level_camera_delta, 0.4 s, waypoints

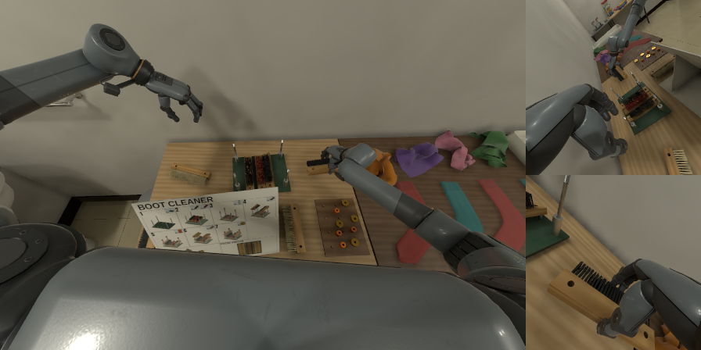R 293 673 446, 0 100 0, -14 0 99, 60, tips 16 6 124, 27 82 125, 6 82 124, -13 40 60. L -246 400 444, 0 100 0, -99 0 -11, 44, tips 17 -16 123, 26 -77 125, 6 -77 124, -13 -40 66. Base. Head 4 60. Camera 741, 0 87 50, 100 0 0

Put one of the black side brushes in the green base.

R461438499500466500485t504540493i498478497m500481496r500501497 L500500500t500500500i500500500m500500500r500500500 B500500500
